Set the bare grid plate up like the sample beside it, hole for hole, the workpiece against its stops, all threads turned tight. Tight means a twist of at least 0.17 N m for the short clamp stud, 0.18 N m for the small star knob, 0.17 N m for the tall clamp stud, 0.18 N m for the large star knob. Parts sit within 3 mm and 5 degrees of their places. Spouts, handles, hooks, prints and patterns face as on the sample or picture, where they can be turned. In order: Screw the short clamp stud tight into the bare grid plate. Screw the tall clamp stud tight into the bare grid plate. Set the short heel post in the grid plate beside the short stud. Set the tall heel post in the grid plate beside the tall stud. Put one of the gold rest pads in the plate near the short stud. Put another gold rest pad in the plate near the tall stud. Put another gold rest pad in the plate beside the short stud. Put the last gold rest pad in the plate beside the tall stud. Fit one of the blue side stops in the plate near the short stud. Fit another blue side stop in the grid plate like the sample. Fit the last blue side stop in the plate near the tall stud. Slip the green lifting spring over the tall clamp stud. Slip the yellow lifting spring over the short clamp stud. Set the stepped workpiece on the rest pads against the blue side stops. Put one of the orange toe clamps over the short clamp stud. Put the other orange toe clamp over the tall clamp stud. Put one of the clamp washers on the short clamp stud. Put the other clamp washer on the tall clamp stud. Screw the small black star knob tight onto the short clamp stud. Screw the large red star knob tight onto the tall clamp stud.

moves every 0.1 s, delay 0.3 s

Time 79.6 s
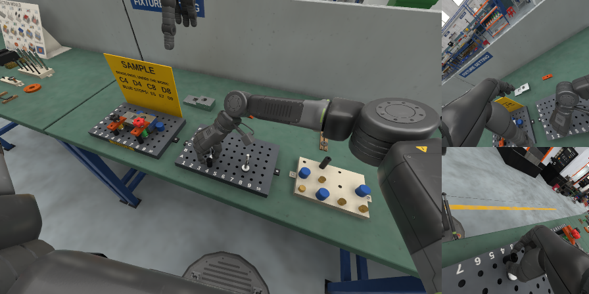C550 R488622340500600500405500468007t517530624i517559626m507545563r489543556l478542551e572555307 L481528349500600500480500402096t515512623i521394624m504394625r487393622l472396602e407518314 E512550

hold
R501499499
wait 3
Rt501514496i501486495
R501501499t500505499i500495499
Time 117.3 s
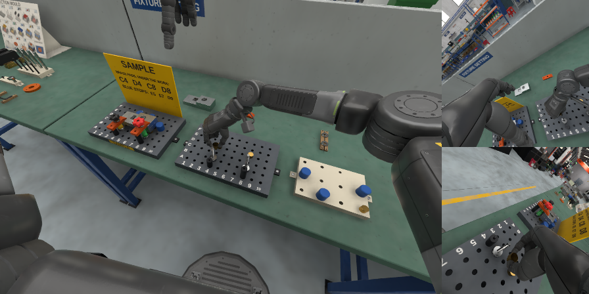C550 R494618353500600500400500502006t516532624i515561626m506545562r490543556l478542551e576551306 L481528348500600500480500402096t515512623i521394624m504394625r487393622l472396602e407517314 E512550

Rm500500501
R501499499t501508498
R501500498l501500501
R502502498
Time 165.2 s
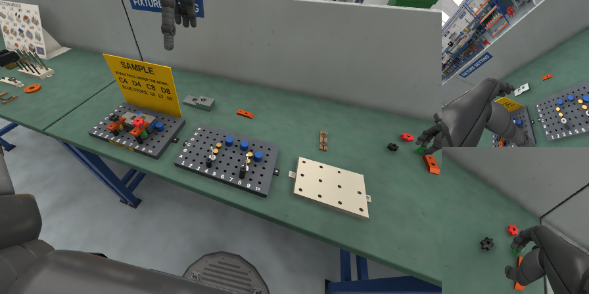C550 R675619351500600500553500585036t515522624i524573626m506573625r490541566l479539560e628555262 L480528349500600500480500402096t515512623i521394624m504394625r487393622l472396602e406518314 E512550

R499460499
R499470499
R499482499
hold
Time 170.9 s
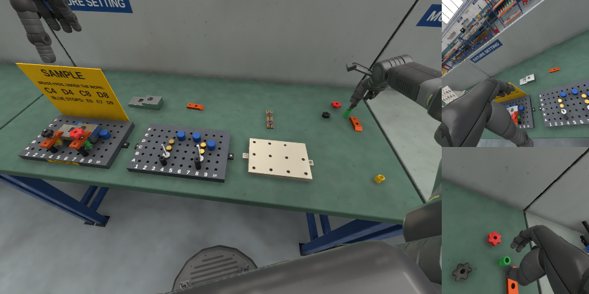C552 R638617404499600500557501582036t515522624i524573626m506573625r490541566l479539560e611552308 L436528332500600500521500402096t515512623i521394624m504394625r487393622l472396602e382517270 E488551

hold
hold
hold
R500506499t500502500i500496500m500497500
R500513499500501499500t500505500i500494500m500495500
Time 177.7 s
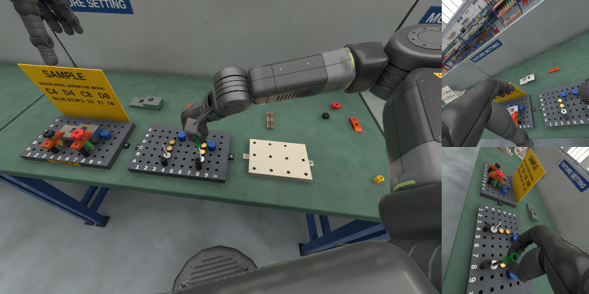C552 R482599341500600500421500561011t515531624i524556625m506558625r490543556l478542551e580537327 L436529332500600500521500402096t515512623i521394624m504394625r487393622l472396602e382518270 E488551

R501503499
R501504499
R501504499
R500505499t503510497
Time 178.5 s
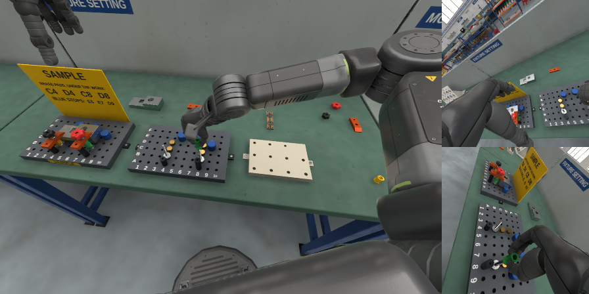C552 R481603341500600500421500561011t515531624i524556626m506558625r490543556l478542551e579539328 L436529332500600500521500402096t515512623i521394624m504394625r487393622l472396602e382518270 E488551

R501506499
R501505499
R500505499
R500505499
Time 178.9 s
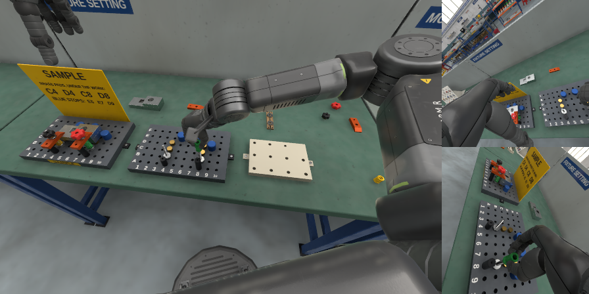C552 R481605341500600500421500561011t516531624i524557626m506558625r490543556l478542551e579540328 L436529332500600500521500402096t515512623i521394624m504394625r487393622l472396602e382518270 E488551

R500506499
R501505499500500500500
R501505499
R501505500
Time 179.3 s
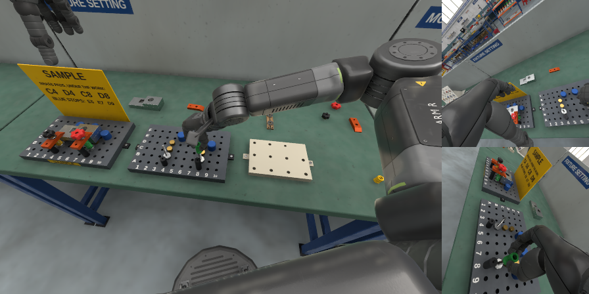C552 R481608341500600500421500561011t516531624i524557626m506558625r490543556l478542551e578542328 L436529332500600500521500402096t515512623i521394624m504394625r487393622l472396602e382518270 E488551

R500506500
R500505499
R500505499
R501505499t501510498
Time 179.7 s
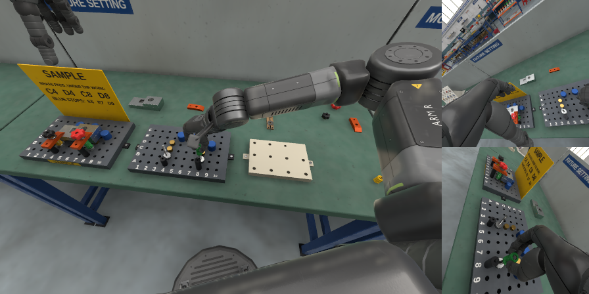C552 R481610341500600500421500561011t516531624i524557626m506558625r490543556l478542551e578543328 L436529332500600500521500402096t515512623i521394624m504394625r487393622l472396602e382518270 E488551

R501506499
R501506499e498500501
R500505499e498500501 Le501502501
R500505499
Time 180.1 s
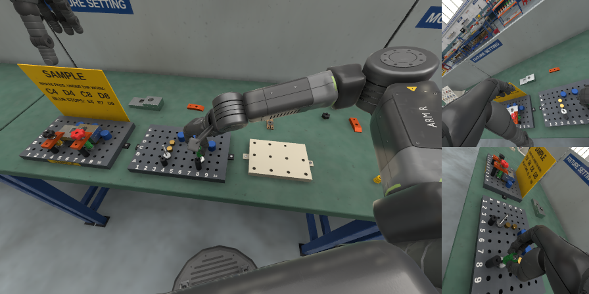C552 R481612341500600500421500561011t516531624i524557626m506558625r490543556l478542551e578545329 L436529332500600500521500402096t515512623i521394624m504394625r487393622l472396602e382518270 E488551

R500502500
R501507499
R501506499
R501506499
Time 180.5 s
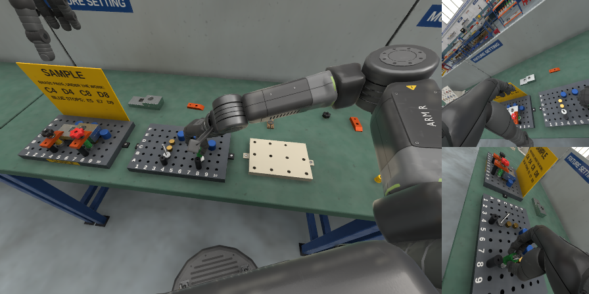C552 R481614341500600500421500561011t515531624i524556625m506558625r490543556l478542551e578545329 L436527331500600500521500402096t515512623i521394624m504394625r487393622l472396602e383517270 E488551

R501505499
R500503499
R500501499
hold
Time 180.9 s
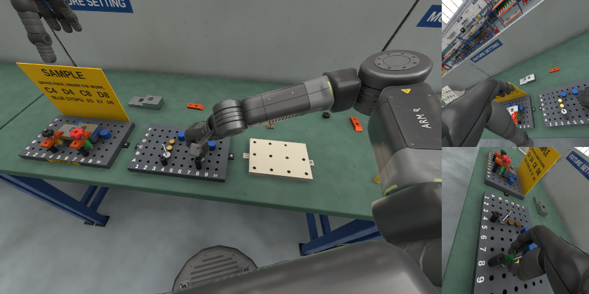C552 R482617341500600500421500561011t515531624i524556626m506558625r490543556l478542551e577547329 L436528332500600500521500402096t515512623i521394624m504394625r487393622l472396602e383517270 E488551

Rt502512496i498493498m500496498
Rt502513496
Rt502515495i498492497m500495498
Rt501507498i499496498m500497499
Rt500500501i501500500m500500501
Rt500499500i500501500m500501500
Rt500498500i500502500m500502500
R501495499t500498500i499503500m500503500
R501486499t500497500i500503500m500503500
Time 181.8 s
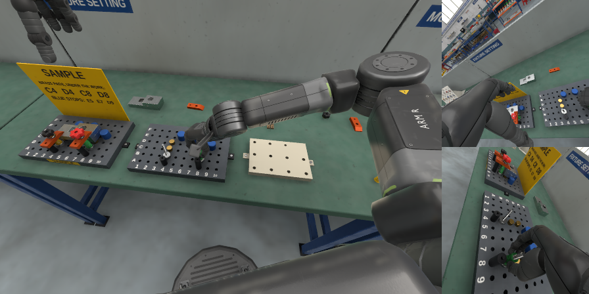C552 R481617341500600500421500561013t515530625i524557626m506559626r490543556l478542551e577548329 L436528332500600500521500402096t515512623i521394624m504394625r487393622l472396602e382517271 E488551

R503473499500498500500t500493500i500511500m500509500r500498503l501498502
R508460498500494500500t500491500i500513500m500511500r500499503l500499502
R518454497500491500500t500495500r500498506l501498505e525469487
R531456495500488500500l500499503e538472480
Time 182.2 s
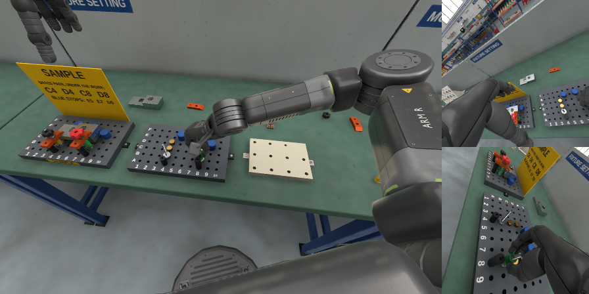C552 R482616341500600500421500561018t515528625i524560626m506561625r490543556l478542551e578547329 L436528332500600500521500402096t515512623i521394624m504394625r487393622l472396602e383517270 E488551

R543465494500488500500l501498504
R551473494500488500500r500500502l501499503
R556483494499488500500r500500502
R558488494499488500500r500500502
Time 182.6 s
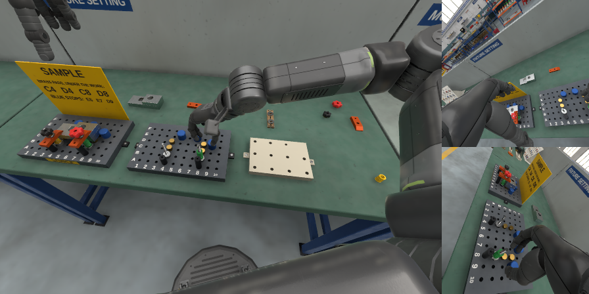C552 R490598339500600500413500550036t515521625i524572626m506572625r490541562l478540555e587536324 L436527331500600500521500402096t515512623i521394624m504394625r487393622l472396602e383517270 E488551

R558493493500488500500r500500502l500500502e548511458
R558496492500487499500
R558499492500487499500
R558502493499488499500r500499501
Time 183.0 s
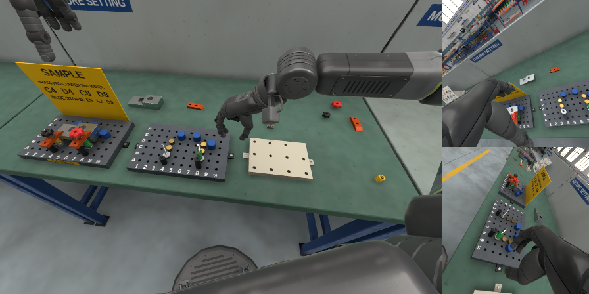C552 R511591337500600500407500536036t515521625i524573626m506572625r490541564l479539558e607536311 L436527332500600500521500402096t515512623i521394624m504394625r487393622l472396602e382517271 E488551

R558504494499488499500
R557506494500488499500
R557507494500488500500
R557509493500487499500
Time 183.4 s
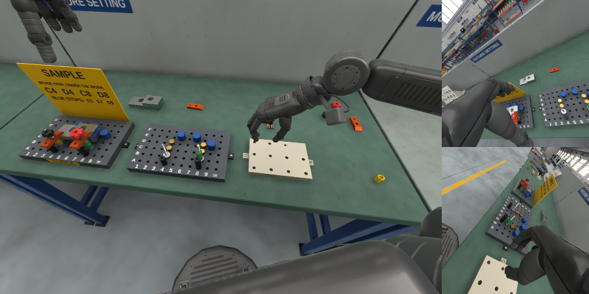C552 R534592335500600500402500520036t515521625i524573626m506572625r490540566l478538560e622543294 L436528332500600500521500402096t515512623i521394624m504394625r487393622l472396602e382517271 E488551

R557509493500487499500
R556511494500488499500
R556511494499488499500
R556512494500488499500
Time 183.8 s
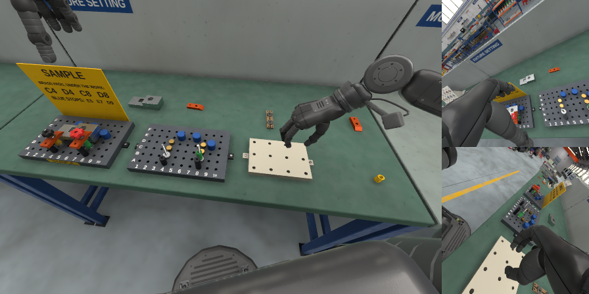C552 R556595332500600500400500503036t515521625i524573626m506572625r490540566l478539560e630549278 L436528332500600500521500402096t515512623i521394624m504394625r487393622l472396602e382517271 E488551

R556513494500487499500
R555515494500487499500
R555516494499487499500e500504492
R554516494500488499500e500504495
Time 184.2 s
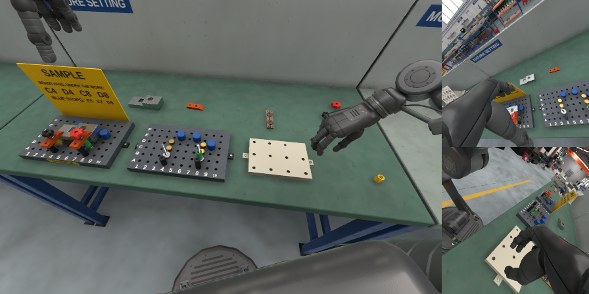C552 R575599330500600500401500489036t515521625i524573626m506572625r490540566l478539560e633551268 L436528332500600500521500402096t515512623i521394624m504394625r487393622l472396602e382517271 E488551

R554517494500488499500e499503498
R553518494500488499500e499500502
R553521494500487499500e498499507
R552522495500488499500e498499511
